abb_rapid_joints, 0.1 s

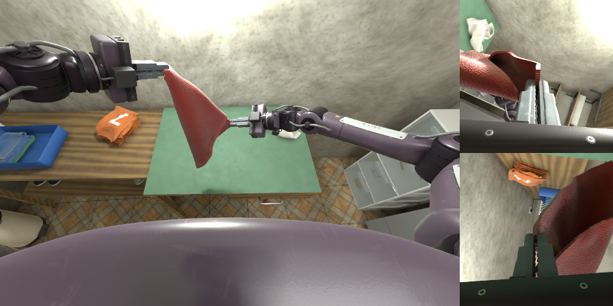R joints 63 48 -90 91 -13 24 39, 549 -15 340, 23 90 -37, -95 13 -29, 3. L joints 79 91 -66 134 -30 8 13, 489 157 605, 62 -69 -37, 34 -20 92, 3. Torso joints 920. Base. Head 0 60. Camera 122 1 854, 50 0 -87, 0 -100 0
T_ROB_R: MoveAbsJ [62.7,48.0,-90.4,91.3,-13.3,23.5,39.3], vmax, fine, tool0;
T_ROB_R: g_MoveTo 2.7;
T_ROB_L: MoveAbsJ [78.6,91.0,-66.3,134.3,-29.6,8.0,12.8], vmax, fine, tool0;
T_ROB_L: g_MoveTo 2.6;
Set_torso [920.1];
Set_base [0.0,0.0,0.0];
Set_head [-0.1,60.1];

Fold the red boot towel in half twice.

T_ROB_R: MoveAbsJ [64.5,51.3,-90.8,97.0,-14.7,15.7,38.0], vmax, fine, tool0;
T_ROB_R: g_MoveTo 4.0;
T_ROB_L: MoveAbsJ [77.6,93.1,-66.8,136.4,-30.1,2.8,14.5], vmax, fine, tool0;
T_ROB_L: g_MoveTo 0.4;
Set_head [0.0,60.0];
